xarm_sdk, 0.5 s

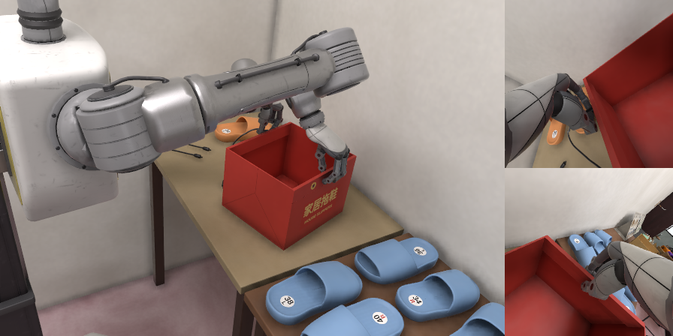R 682 -118 964, 1 -1 -100, 36 -93 1, 4, tips 17 41 134, 25 63 137, 6 60 135, -12 56 132. L 678 149 956, 0 1 -100, -98 -21 0, 0, tips 18 -40 122, 20 -62 123, 7 -49 68, -11 -47 60. Base. Camera -98 -794 1619, 51 66 -55, 82 -56 9
right.set_servo_cartesian([682.0, -118.0, 963.7, 179.6, -0.2, 20.9])
right.set_gripper_position(34)
right.move_thumb(17.0, 40.9, 133.6)
right.move_index(24.6, 62.6, 136.6)
right.move_middle(6.0, 59.9, 135.0)
right.move_ring(-11.7, 56.5, 132.2)
left.set_servo_cartesian([677.8, 149.2, 956.3, -179.8, 0.8, -77.7])
left.set_gripper_position(0)
left.move_thumb(18.0, -40.1, 121.5)
left.move_index(20.2, -61.9, 122.8)
left.move_middle(6.8, -48.6, 67.5)
left.move_ring(-10.7, -47.0, 60.1)
base.move(0.0, 0.0, 0.0)

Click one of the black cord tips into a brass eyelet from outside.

right.set_servo_cartesian([681.0, -109.8, 963.7, 179.9, -0.2, 21.1])
right.set_gripper_position(0)
right.move_thumb(17.0, 55.4, 128.6)
right.move_index(22.5, 47.7, 131.4)
right.move_middle(6.1, 53.6, 132.2)
right.move_ring(-10.7, 52.0, 130.2)
left.set_servo_cartesian([678.8, 141.3, 955.2, -180.1, 0.8, -78.0])
left.move_thumb(21.0, -61.1, 111.9)
left.move_index(23.0, -40.9, 109.8)
left.move_middle(6.8, -48.3, 67.8)
left.move_ring(-10.6, -46.3, 60.4)
base.move(-0.1, -0.1, 0.0)
